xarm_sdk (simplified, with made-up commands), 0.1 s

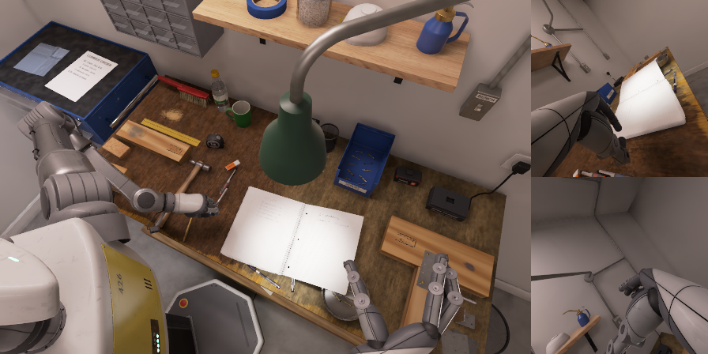R 542 -83 616, 42 90 -14, 87 -36 33, 104, tips 9 -10 133, 25 112 135, 7 113 135, -11 113 131. L 253 318 88, 36 -2 -93, -91 24 -35, 3, tips 17 -36 122, 19 -65 124, 7 -47 80, -11 -43 71. Camera 359 -116 1055, 11 47 -88, 95 -32 -5
right.set_servo_cartesian([541.5, -83.4, 616.2, 112.4, -69.0, 133.8])
right.set_gripper_position(850)
right.move_thumb(8.8, -9.9, 133.1)
right.move_index(24.9, 112.2, 134.9)
right.move_middle(6.5, 112.7, 135.3)
right.move_ring(-11.4, 113.1, 131.4)
left.set_servo_cartesian([252.6, 318.1, 88.1, -159.3, 3.6, -103.4])
left.set_gripper_position(26)
left.move_thumb(17.3, -36.4, 122.2)
left.move_index(18.6, -65.0, 123.6)
left.move_middle(6.9, -46.7, 80.2)
left.move_ring(-10.7, -43.4, 71.0)

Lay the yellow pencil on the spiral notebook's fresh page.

right.set_servo_cartesian([542.1, -83.2, 616.1, 112.3, -69.0, 133.9])
left.set_servo_cartesian([222.2, 338.0, 70.5, -167.2, 2.9, -109.8])
left.set_gripper_position(28)
left.move_thumb(17.1, -36.9, 122.5)
left.move_index(18.6, -64.5, 123.5)
left.move_middle(6.8, -47.6, 80.0)
left.move_ring(-10.7, -43.4, 70.9)
